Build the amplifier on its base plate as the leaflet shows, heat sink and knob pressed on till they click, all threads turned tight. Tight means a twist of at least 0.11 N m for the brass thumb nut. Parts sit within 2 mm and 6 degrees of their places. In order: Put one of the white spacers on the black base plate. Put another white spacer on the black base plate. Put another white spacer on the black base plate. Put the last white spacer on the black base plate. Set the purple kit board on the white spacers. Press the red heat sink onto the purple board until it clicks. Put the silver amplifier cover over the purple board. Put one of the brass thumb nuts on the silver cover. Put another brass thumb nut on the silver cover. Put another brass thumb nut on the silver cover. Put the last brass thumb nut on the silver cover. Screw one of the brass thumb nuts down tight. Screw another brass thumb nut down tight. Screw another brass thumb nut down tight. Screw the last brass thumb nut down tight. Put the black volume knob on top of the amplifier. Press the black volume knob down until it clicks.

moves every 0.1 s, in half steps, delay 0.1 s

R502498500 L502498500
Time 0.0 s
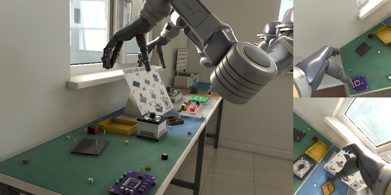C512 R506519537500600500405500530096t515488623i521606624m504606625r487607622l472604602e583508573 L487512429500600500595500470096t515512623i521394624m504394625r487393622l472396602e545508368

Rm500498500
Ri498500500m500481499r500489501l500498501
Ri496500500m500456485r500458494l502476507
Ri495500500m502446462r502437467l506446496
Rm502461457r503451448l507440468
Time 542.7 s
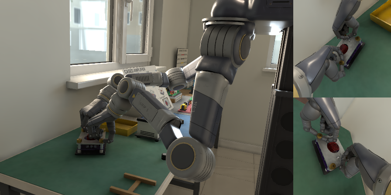C512 R448585480493599492431489429000t516542603i520551605m507545563r490543556l478542551e536535542 L464583454500600500594500465007t514469606i522438608m507456571r490459563l479460557e528561383

Lt503494498i498507498
Lt501489497i502512496
Lt500488496i502513495
Lt498490496i502512495
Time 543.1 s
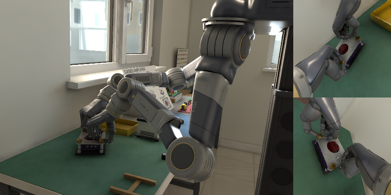C512 R448585480493599491431489429000t516542603i520551605m507545563r490543556l478542551e536535542 L464584454500600500594500465002t519466606i518441608m507456571r490459563l479460557e528561384

Lt498490496
Lt498490495
Lt498489495
Lt498488495i503512494
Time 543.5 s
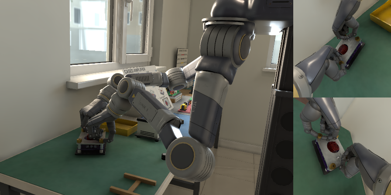C512 R448585480493599491431489429000t516542603i520551605m507545563r490543556l478542551e536535542 L464583455500600500594500465002t517465606i518442608m507456571r490459563l479460557e527561384

hold
Lt500487495
Lt501487495i497510495
hold
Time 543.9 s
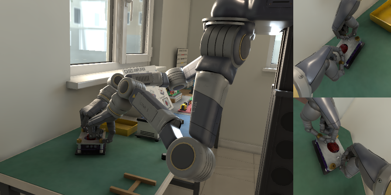C512 R448585480493599492431489429000t516542603i520551605m507545563r490543556l478542551e536535542 L464583455501600500594500465000t512464607i525445608m507456571r490459563l479460557e528561384

Lt496501499i503498500
Lt495503499i505496500
Lt497503500
L498502500t502503500i499495500
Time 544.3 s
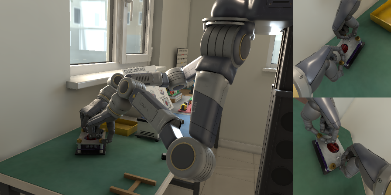C512 R448585480493599492431489429000t516542603i520551605m507545563r490543556l478542551e536535542 L464583454500600500594500465003t507466606i528442608m507456571r490459563l479460557e528561383

Lt508503500i493495500
Lt511503500i491496500
Lt509501500i493498501
Lt505496499i497504499
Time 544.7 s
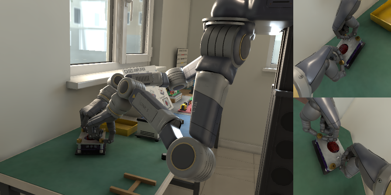C512 R448585480493599492431489429000t516542603i520551605m507545563r490543556l478542551e536535542 L464584454500600500594500465008t518469606i519437608m507456571r490459563l479460557e528561383

Lt501491497i500511497
Lt501488496i502513495
Lt498489496i502512495
hold
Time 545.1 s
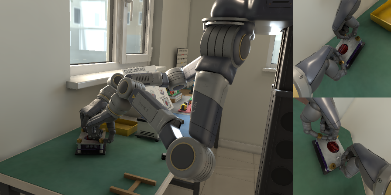C512 R448585480493599491431489429000t516542603i520551605m507545563r490543556l478542551e536535542 L464584454500600500594500465002t519466606i520442608m507456571r490459563l479460557e528561384

Lt498490495
Lt498489495
Li502511494
Lt499488494
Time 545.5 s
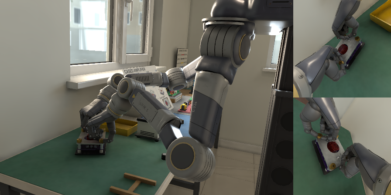C512 R448585480493599491431489429000t516542603i520551605m507545563r490543556l478542551e536535542 L464584455500600500594500465001t515465607i521442608m507456571r490459563l479460557e528561384

Li500511494
Lt501487495i498510495
Li498510495
Lt496500500i503500500
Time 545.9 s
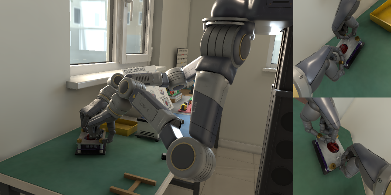C512 R448585480493599492431489429000t516542603i520551605m507545563r490543556l478542551e536535542 L464584454501600500594500465000t511463606i526446607m507456571r490459563l479460557e528561384

Lt495503500i503496501
Li503495501
Lt501502500i500495500
Lt506503500i495495500
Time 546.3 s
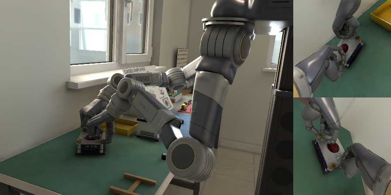C512 R448585480493599492431489429000t516542603i520551605m507545563r490543556l478542551e536535542 L464584454500600500594500465003t507466606i529441608m507456571r490459563l479460557e528561384

Lt510503500i491496500
Lt510502499i491497500
Lt506499499i495501500
Lt503493498i499508498
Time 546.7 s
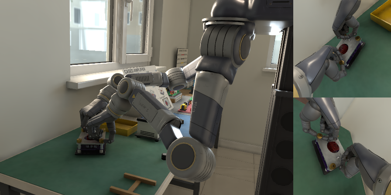C512 R448585480493599492431489429000t516542603i520551605m507545563r490543556l478542551e536535542 L464584454500600500594500465007t519468606i518438608m507456571r490459563l479460557e528561384

Lt501489497i502513496
Lt498489496i502513495
hold
Lt498490495i502511494
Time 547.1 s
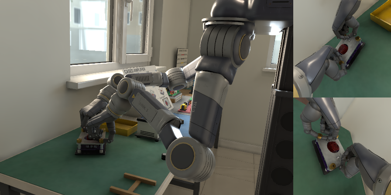C512 R448585480493599491431489429000t516542603i520551605m507545563r490543556l478542551e536535542 L464584455500600500594500465002t518466606i518442608m507456571r490459563l479460557e528561384

Lt499489495
Lt498489495
Lt499488495i501511494
hold
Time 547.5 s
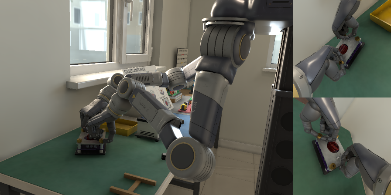C512 R448585480493599491431489429000t516542603i520551605m507545563r490543556l478542551e536535542 L464584455500600500594500465001t514465606i522443608m507456571r490459563l479460557e528561384

Lt500488495i499511495
Lt501487495
Lt497499500i504501500
Lt496501500i506499500
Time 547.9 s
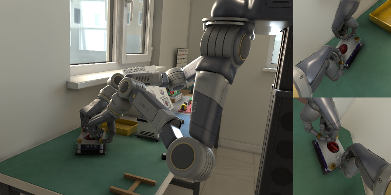C512 R448585480493599491431489429000t516542603i520551605m507545563r490543556l478542551e536535542 L464583455500600500594500465000t511464607i523444608m507456571r490459563l479460557e528561384

Lt495502500i506497500
Lt498502500i502496500
Lt504502499i498495499
Lt509503499i492496499
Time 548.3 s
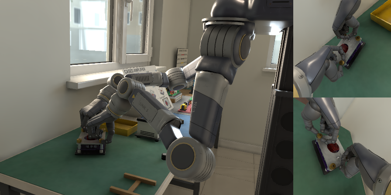C512 R448585480493599492431489429000t516542603i520551605m507545563r490543556l478542551e536535542 L464584454500600500594500465004t507466607i528441608m507456571r490459563l479460557e528561384

Lt510503500i490497500
Lt507501500i493499501
Lt504496499i498505499
Lt502490497i501511497
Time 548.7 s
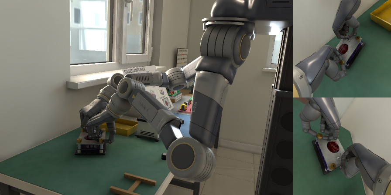C512 R448585480493599492431489429000t516542603i520551605m507545563r490543556l478542551e536535542 L464584454500600500594500465007t518469606i518438608m507456571r490459563l479460557e528561383

Lt501488495i502513495
Lt498489496
hold
Li502511494
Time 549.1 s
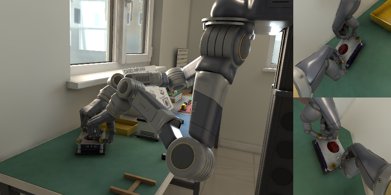C512 R448585480493599491431489429000t516542603i520551605m507545563r490543556l478542551e536535542 L464584455500600500594500465002t518465606i519442608m507456571r490459563l479460557e528561384

Lt498489495
hold
Lt499488495i503512495
hold
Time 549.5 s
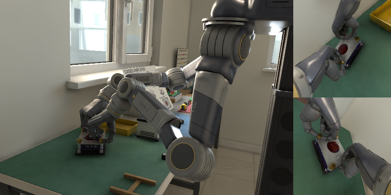C512 R448585480493599491431489429000t516542603i520551605m507545563r490543556l478542551e536535542 L464584455500600500594500465001t515465607i521443608m507456571r490459563l479460557e528561384

Lt500487495
Li496510495
Lt497501500i502498501
Lt496503500i503495501
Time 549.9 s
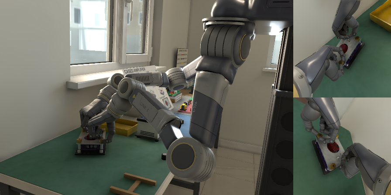C512 R448585480493599492431489429000t516542603i520551605m507545563r490543556l478542551e536535542 L464584454500600500594500465000t510463607i526447608m507456571r490459563l479460557e528561384

Li503495500
Lt501502499i499495499
Lt507503500i494495500
Lt511503500i491496500
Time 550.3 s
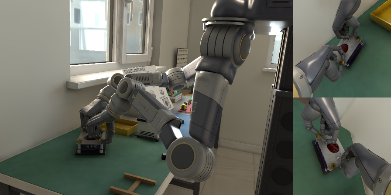C512 R448585480493599492431489429000t516542603i520551605m507545563r490543556l478542551e536535542 L464584454501600500594500465004t510467606i526440607m507456571r490459563l479460557e528561384

Lt509502500i492498501
Lt505498499i496502499
Lt502493497i500509497
Lt501488496i502513495
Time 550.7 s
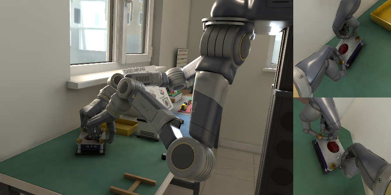C512 R448585480493599491431489429000t516542603i520551605m507545563r490543556l478542551e536535542 L464584454500600500594500465006t519468606i519439608m507456571r490459563l479460557e528561384

Lt498489496i501512495
Li501511495
hold
Lt499490495
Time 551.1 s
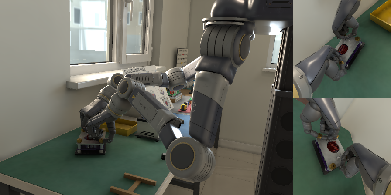C512 R448585480493599491431489429000t516542603i520551605m507545563r490543556l478542551e536535542 L464584455500600500594500465002t517465606i518442608m507456571r490459563l479460557e528561384

Lt498489495i503512495
Lt498488495
hold
Lt500488495
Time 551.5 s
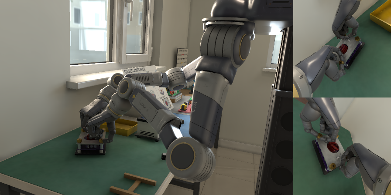C512 R448585480493599491431489429000t516542603i520551605m507545563r490543556l478542551e536535542 L464584455500600500594500465000t513465606i523444608m507456571r490459563l479460557e528561384

Lt502488495i498510494
Lt497499500i503500500
Lt496502500i504496501
Lt496503500i503495501
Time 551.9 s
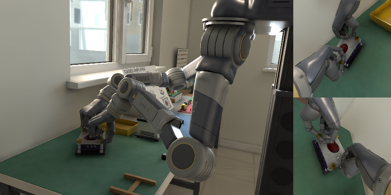C512 R448585480493599492431489429000t516542603i520551605m507545563r490543556l478542551e536535542 L464584454500600500594500465000t510464607i527445608m507456571r490459563l479460557e528561384

Lt499502500i501495500
Lt505503500i496495500
Lt509503500i491496500
Lt510503500i490497500
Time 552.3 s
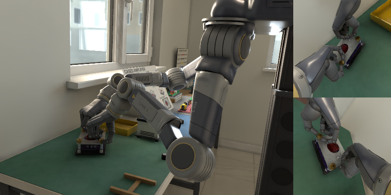C512 R448585480493599492431489429000t516542603i520551605m507545563r490543556l478542551e536535542 L464584455501600500594500465005t511468606i526440608m507456571r490459563l479460557e528561384

Lt507500499i494500500
Lt503494498i498507498
Lt501489496i502512496
Lt500488496i502513495
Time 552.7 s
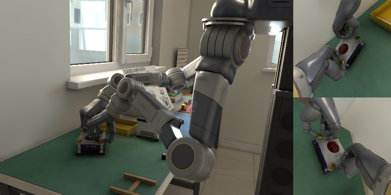C512 R448585480493599491431489429000t516542603i520551605m507545563r490543556l478542551e536535542 L464584454500600500594500465004t519467606i518440608m507456571r490459563l479460557e528561384

Lt498490496
Lt498490496
Lt498490495i503511494
Lt498489495i503512494
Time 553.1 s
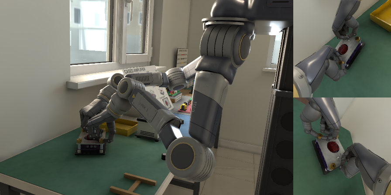C512 R448585480493599491431489429000t516542603i520551605m507545563r490543556l478542551e536535542 L464584455500600500594500465002t517465606i519442608m507456571r490459563l479460557e528561384

hold
Lt499488495
Lt500488495
Li498510495
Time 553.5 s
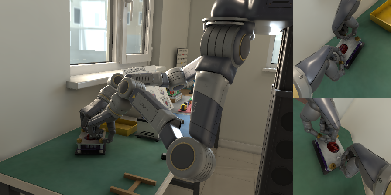C512 R448585480493599491431489429000t516542603i520551605m507545563r490543556l478542551e536535542 L464584455501600500594500465000t512464606i523444608m507456571r490459563l479460557e528561384

Lt502488495
Lt502493497i501506497
Lt498499499i504500499
Lt495502500i505496500
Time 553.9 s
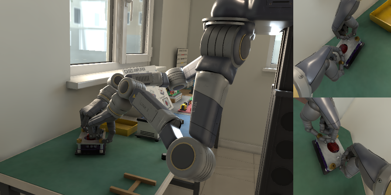C512 R448585480493599492431489429000t516542603i520551605m507545563r490543556l478542551e536535542 L464584454500600500594500465000t511464606i526445608m507456571r490459563l479460557e528561384

Lt496503500
Lt502503500i498495501
Lt507503499i493495500
Lt509503500i491496500
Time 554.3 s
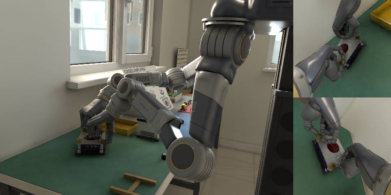C512 R448585480493599492431489429000t516542603i520551605m507545563r490543556l478542551e536535542 L464584454501600500594500465005t511468606i525440608m507456571r490459563l479460557e528561384

Lt499500500i501500500
Lt500500501i501499501m500500502r500500502l500500501
Lt502502500i496498500m500501503r500501503l500500502
Lt505503500i494496500r500501503
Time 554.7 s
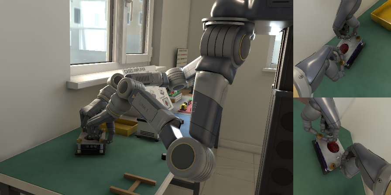C512 R448585480493599492431489429000t516542603i520551605m507545563r490543556l478542551e536535542 L464584454500600500594500465007t514469606i522437608m507456573r490459565l479460558e528561383

Lt503495500i496505500l500501502
Lt501495500i499505500
Li500505500
Lt500500499i500502498
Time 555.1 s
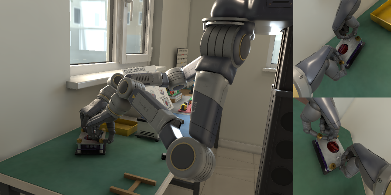C512 R448585480493599491431489429000t516542603i520551605m507545563r490543556l478542551e536535542 L464584454500600500594500465005t517467606i518440608m507457574r490460566l478461560e528561384

Lt501497497i501505496m500500498r500499498l501499498
Lt502493496i502508495m500500497r500500497
Lt501492496i502509496m500500497r500500497l501500497
Lt501492497m500500497r500500497l501500497
Lt500492497m500500497r500500497
Lt500491496i501509496m500500497r500500497l500500498
Lt500494498i500506498m500500497r500500497l500500498
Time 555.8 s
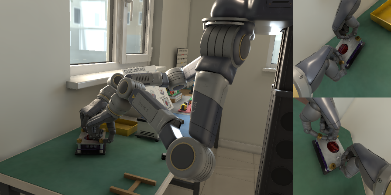C512 R448585480493599491431489429000t516542603i520551605m507545563r490543556l478542551e536535542 L464584454501600500594500465002t518466606i519441608m507457568r490460561l479461555e528561384

Lt500497499i500504499m500500497l500500498
Lm500500497r500499497l500499498
Lm500499498
Ll500499499
